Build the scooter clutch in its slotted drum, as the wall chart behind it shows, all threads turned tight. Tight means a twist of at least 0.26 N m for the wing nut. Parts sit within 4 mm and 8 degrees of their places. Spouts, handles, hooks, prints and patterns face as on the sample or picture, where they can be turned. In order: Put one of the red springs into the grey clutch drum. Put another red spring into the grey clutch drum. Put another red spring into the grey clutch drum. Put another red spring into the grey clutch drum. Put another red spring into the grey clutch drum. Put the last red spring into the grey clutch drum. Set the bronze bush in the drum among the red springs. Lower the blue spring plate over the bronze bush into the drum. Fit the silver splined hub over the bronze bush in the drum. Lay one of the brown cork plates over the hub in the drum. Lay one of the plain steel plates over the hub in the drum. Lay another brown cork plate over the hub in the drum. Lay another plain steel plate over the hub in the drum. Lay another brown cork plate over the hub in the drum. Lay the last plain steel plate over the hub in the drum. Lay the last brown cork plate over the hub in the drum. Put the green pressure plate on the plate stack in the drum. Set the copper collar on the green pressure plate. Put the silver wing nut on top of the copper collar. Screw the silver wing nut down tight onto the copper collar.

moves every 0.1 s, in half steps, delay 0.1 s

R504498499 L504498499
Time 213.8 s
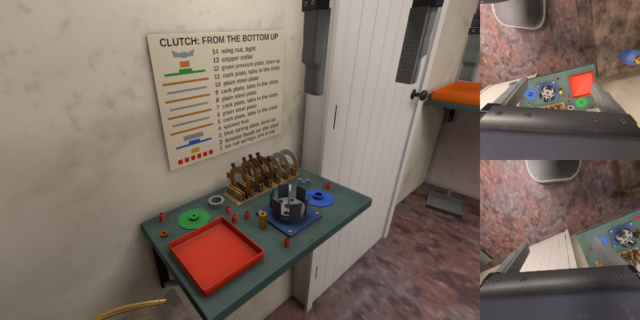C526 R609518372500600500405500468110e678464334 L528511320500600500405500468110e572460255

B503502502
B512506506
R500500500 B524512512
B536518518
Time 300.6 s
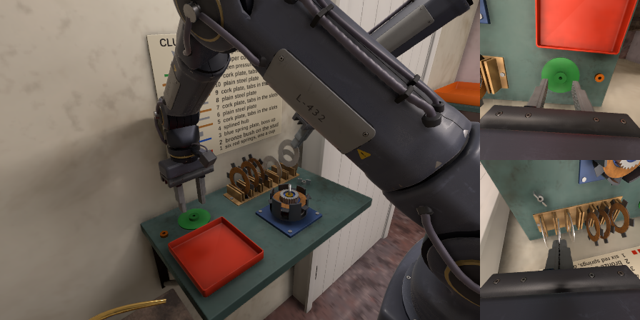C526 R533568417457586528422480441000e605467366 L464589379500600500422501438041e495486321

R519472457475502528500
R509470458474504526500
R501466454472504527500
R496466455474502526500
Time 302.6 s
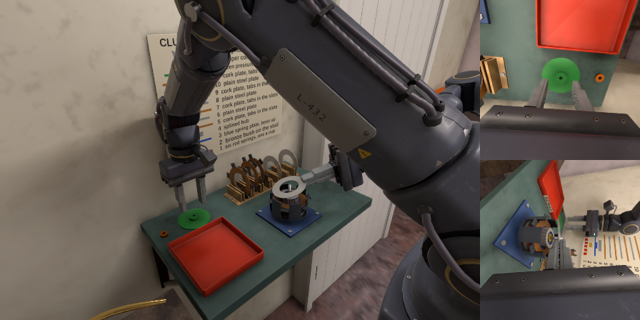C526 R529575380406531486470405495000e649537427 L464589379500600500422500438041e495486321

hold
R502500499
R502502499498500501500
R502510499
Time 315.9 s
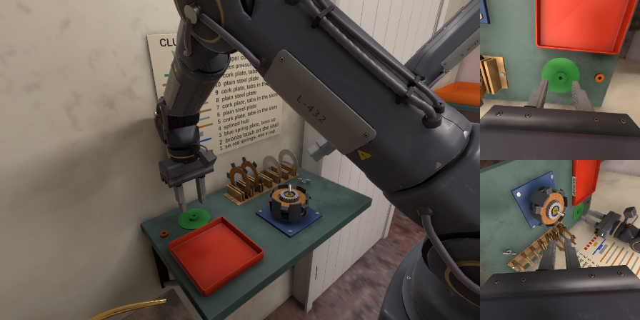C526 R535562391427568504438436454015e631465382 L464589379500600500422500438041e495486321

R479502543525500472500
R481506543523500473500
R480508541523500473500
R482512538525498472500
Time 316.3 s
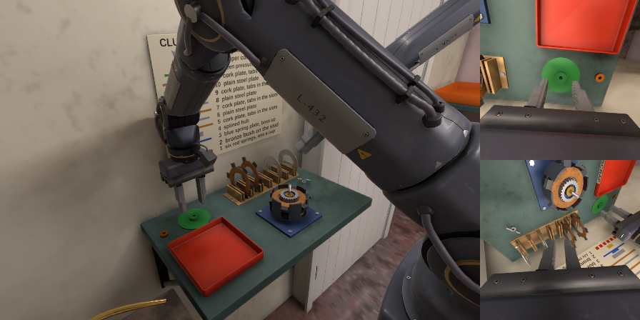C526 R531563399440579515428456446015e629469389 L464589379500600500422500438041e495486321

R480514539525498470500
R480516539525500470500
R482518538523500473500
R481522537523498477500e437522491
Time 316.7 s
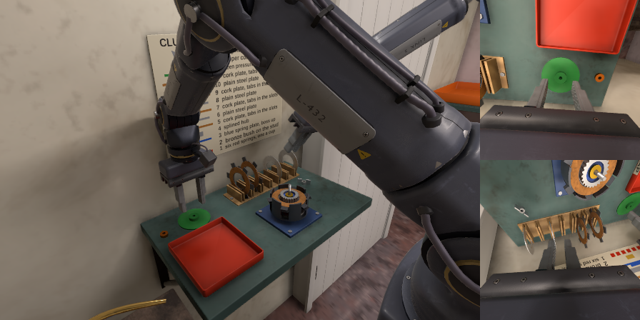C526 R526567408458586529422483440015e618474391 L464589379500600500422500438041e495486321

R481530537519498480500
R485528527513500488500
R492520515
R499508504
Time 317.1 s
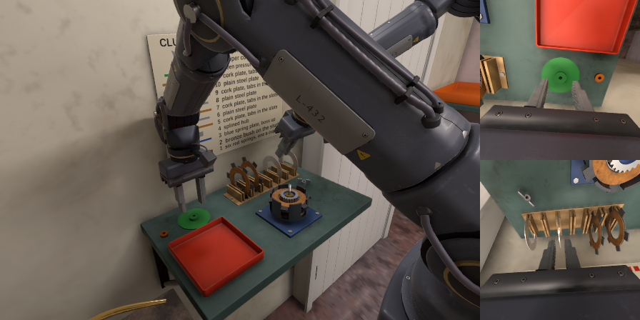C526 R522573415469587539421500438015e606479390 L464589379500600500422501438041e495486321

R502500501500500500500
hold
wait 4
R504500499
hold
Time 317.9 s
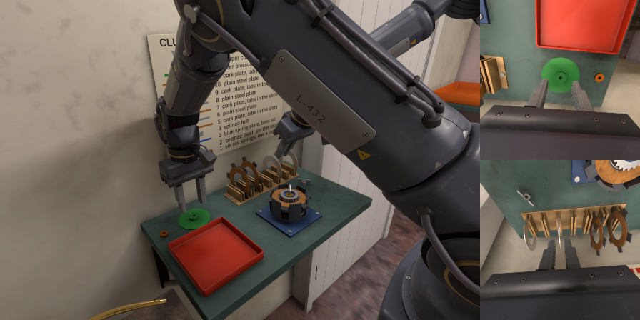C526 R522573415469587539421500438015e605479390 L464589379500600500422501438041e495486321

hold
hold
R499508504
R495518512
R494524514
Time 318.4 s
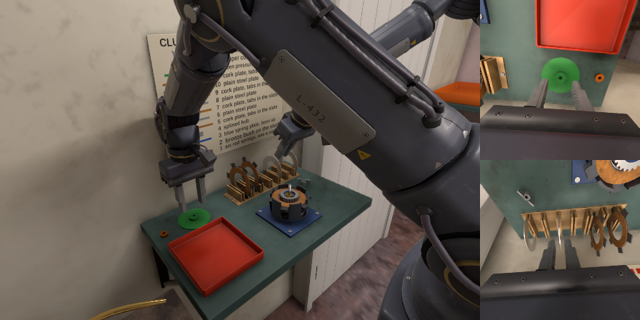C526 R521575416469587539421500438015e604481391 L464589379500600500422501438041e495486321

R493522512
R494518510
R496512507
R499508502
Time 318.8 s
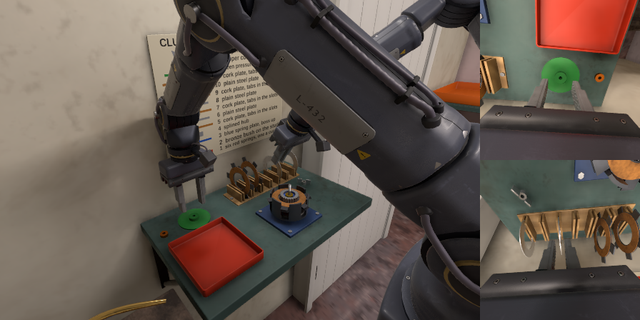C526 R520580418469587539421500438015e602484392 L464589379500600500422501438041e495486321

hold
hold
R502496499500500500485
hold
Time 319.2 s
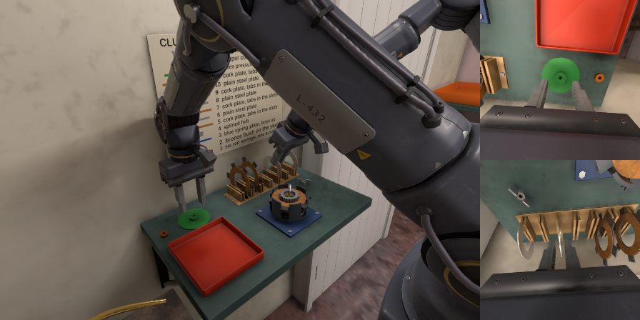C526 R519580419469587539421500438015e601484392 L464589379500600500422501438041e495486321

R504498499
hold
hold
hold
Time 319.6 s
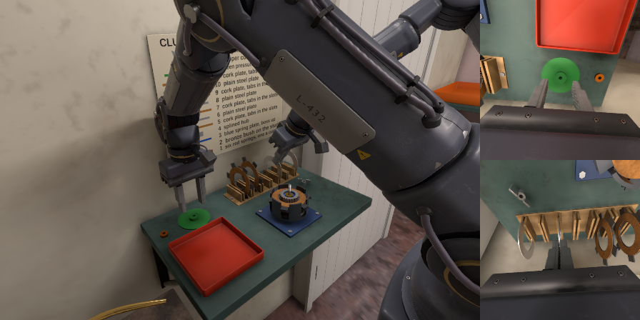C526 R519580419469587539421500438001e602484392 L464589379500600500422501438041e495486321

R502496499
R502484499
R504466499501500502500
R509446495495500505500
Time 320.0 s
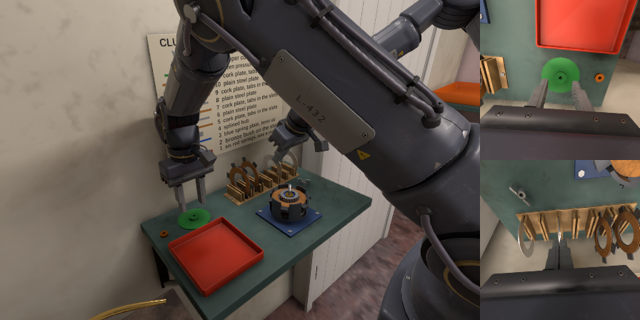C526 R519577419469587539421500438001e603483392 L464589379500600500422501438041e495486321

R514436490491502511500
R520442482483502519500
R523456473476502526500
R522464469475502528500
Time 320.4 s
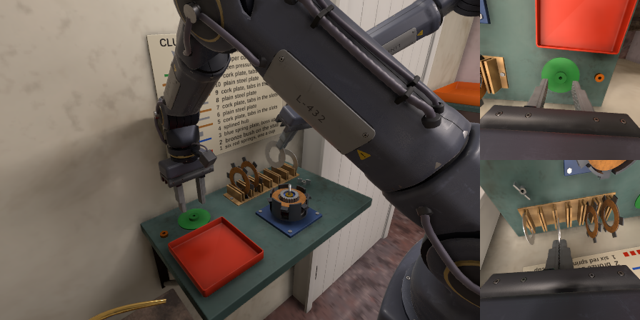C526 R522567416460586531421486440001e612478393 L464589379500600500422501438041e495486321

R515466465475502528500
R512468461473504529500e552488506
R511470459473504529500
R511470459475502528500
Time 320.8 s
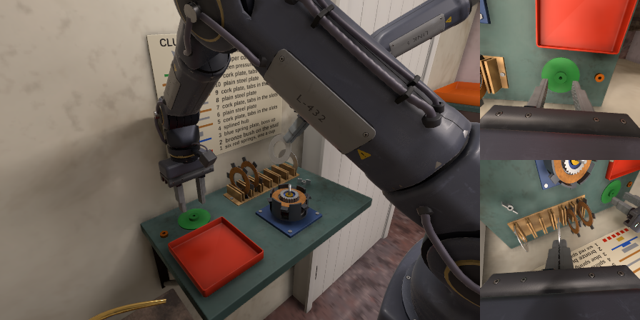C526 R525560408443581516426458447001e625475395 L464589379500600500422501438041e495486321

R510472462474502526500
R510476462474502526500
R509482460473502529500
R509490458473502530500
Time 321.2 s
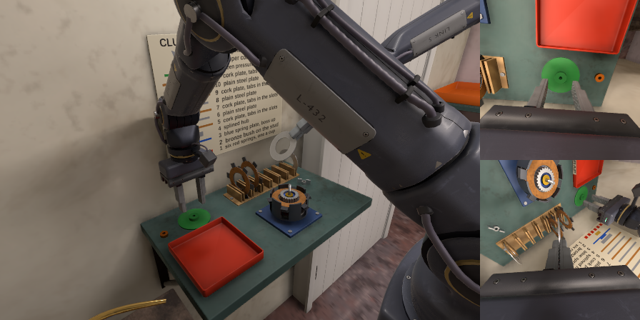C526 R527554400428569503436436458001e636474397 L464589379500600500422501438041e495486321

R509500458475502528500
R509510458475502528500
R507520460475502528500e492522523
R509532458473502529500e481534535
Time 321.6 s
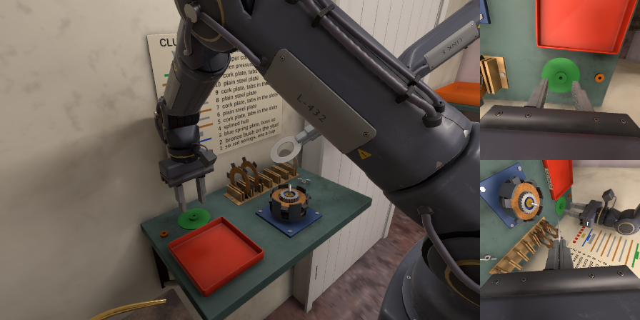C526 R528556390414550492453415475001e639477401 L464589379500600500422501438041e495486321

R509542458473502529500e469550546
R507550460476504526500e461566555
R505556465479504522500
R505560474484502517500
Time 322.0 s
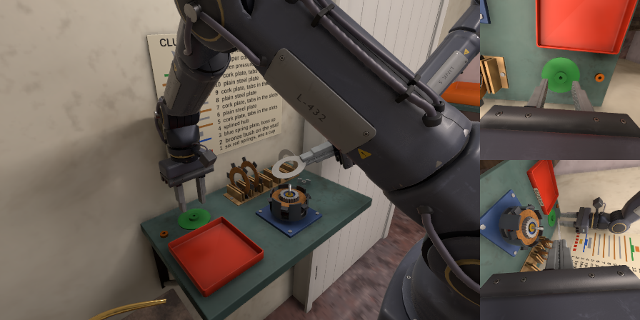C526 R529565383406533487468406491001e634486408 L464589379500600500422500438041e495486321

R504554484491500511500
R502538493
R501520498
hold
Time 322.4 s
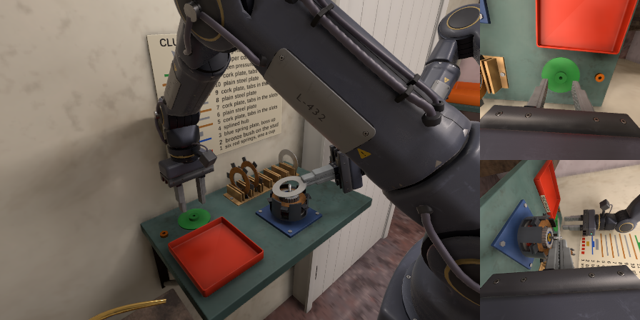C526 R530575380404526486475403497001e627500417 L464589379500600500422500438041e495486321

hold
R502498499
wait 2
R502500499
R500502500
R500508500
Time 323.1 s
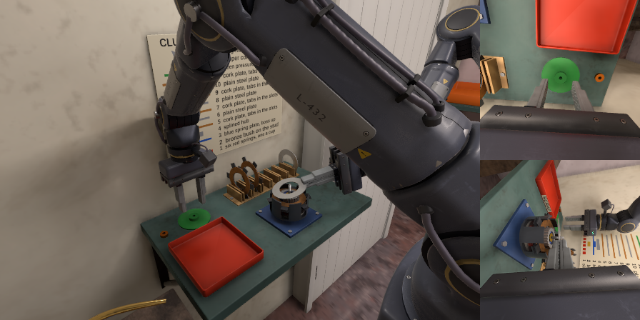C526 R529576380404526486474403497001e627501417 L464589379500600500422500438041e495486321

R502512499
R504514499
R502514499e500520508
hold
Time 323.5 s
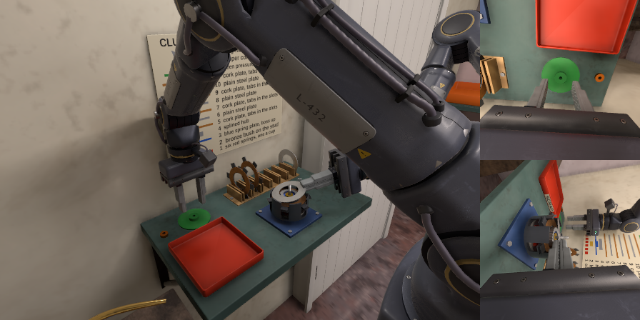C526 R529579380404526486474403497001e626504418 L464589379500600500422500438041e495486321

hold
hold
hold
R501500498501500502500
hold
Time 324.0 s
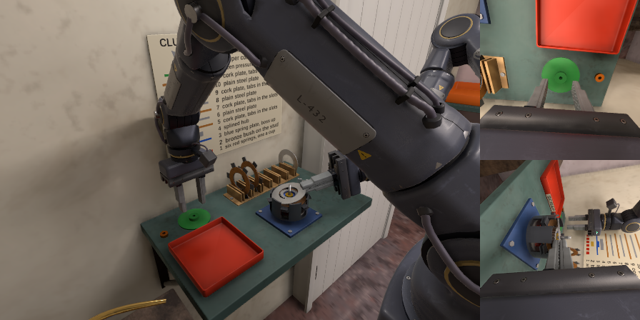C526 R529580380404526486474403497001e626505419 L464589379500600500422500438041e495486321

R502498499500500500510
R502498499500500500507
R504498499
R508496500
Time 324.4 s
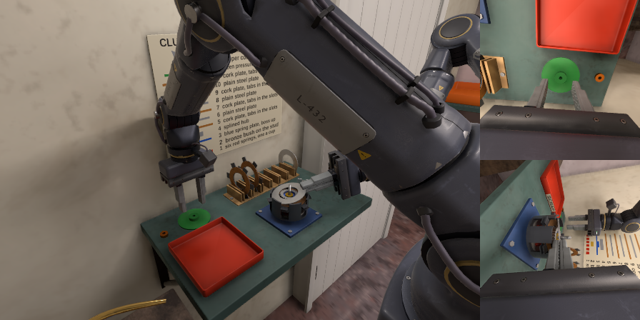C526 R529580380404525486475403496006e626505419 L464589379500600500422500438041e495486321

R515494502
R521492502
R519494501
hold
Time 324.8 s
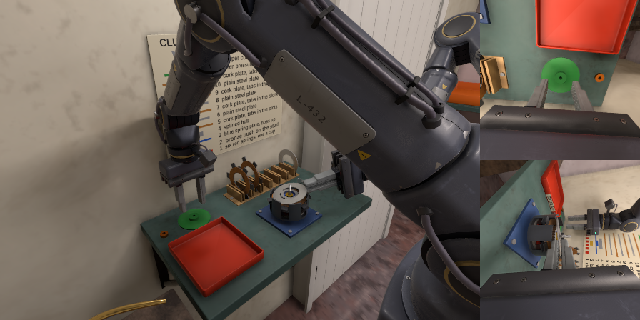C526 R532579381404525486475403497005e628504419 L464589379500600500422501438041e495486321

R502498499
hold
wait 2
R515496500502500499500
R528492503503500497512
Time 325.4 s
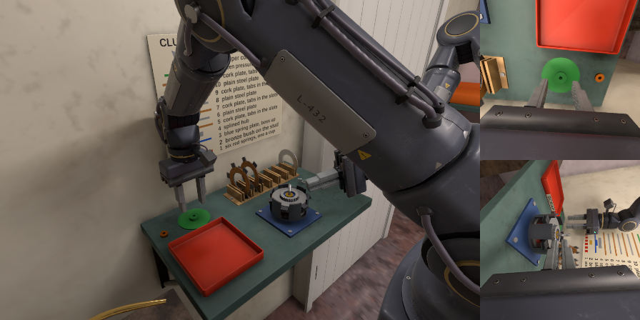C526 R533579381404525486475403496005e630503418 L464589379500600500422500438041e495486321

R530476504511498488500
R521462502521496479500
R513454501526494476500
R504456501526494474500
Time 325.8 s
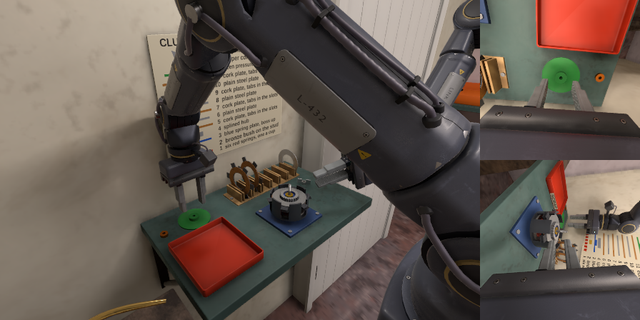C526 R538573382408537488465408485017e634486408 L464589379500600500422500438041e495486321

R488466503526496474500
R476474503528496473500
R464480504528496473500
R457484504526496474500e450458427
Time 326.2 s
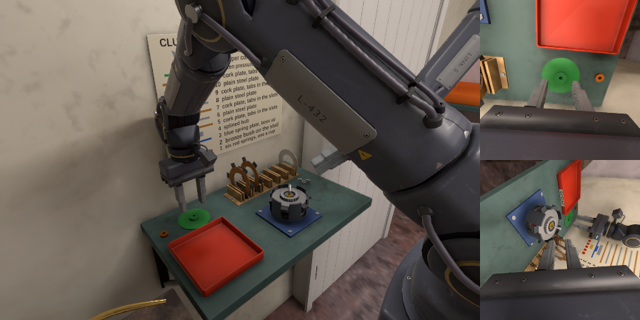C526 R535566383418556494449421467017e631471392 L464589379500600500422500438041e495486321

R454486505526494474500e444466427
R452486505528494473500
R452488507528496475500
R455490509528496475500
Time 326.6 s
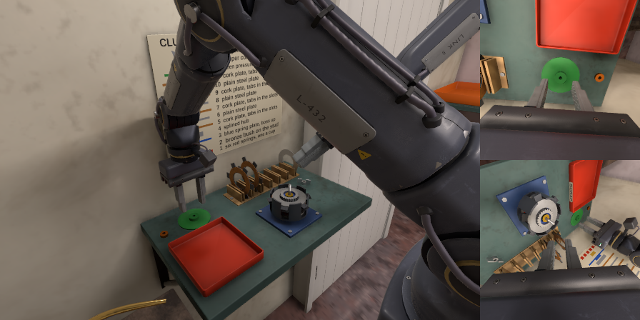C526 R524564384430572503437440451017e619466378 L464589379500600500422500438041e495486321

R455494511528496473500
R454496513528496473500
R456498514528496475500
R456500514528494473500
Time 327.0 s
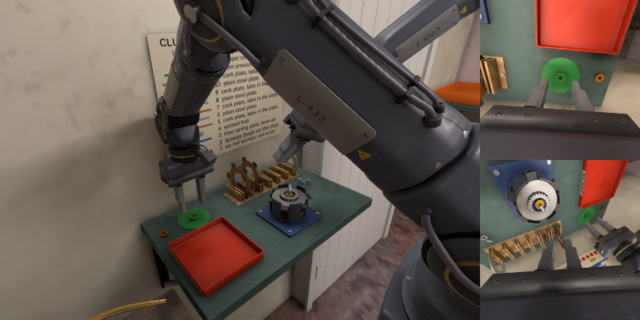C526 R515563386443581515430462440017e611467374 L464589379500600500422500438041e495486321

R455504517528494473500
R457506518526496476500
R460514520523496479500
R464522521518498484500e441538483
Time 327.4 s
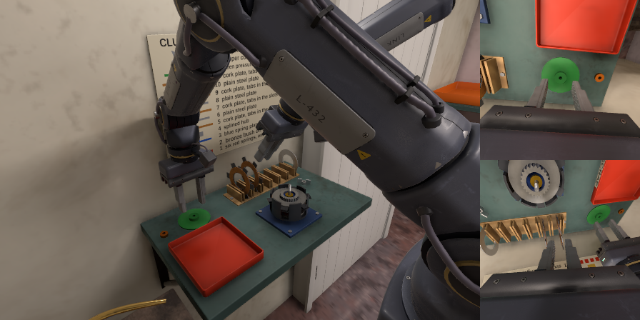C526 R504564391461586531427492432017e594475370 L464589379500600500422501438041e495486321

R478522517510498491500e459528489
R490514507
hold
hold
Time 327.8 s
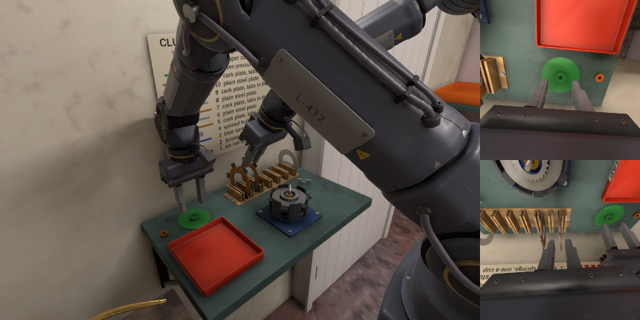C526 R499568394466587536428500431017e588479368 L464589379500600500422501438041e495486321

hold
R499508504501502502500
R496518507
R494524508500502500500
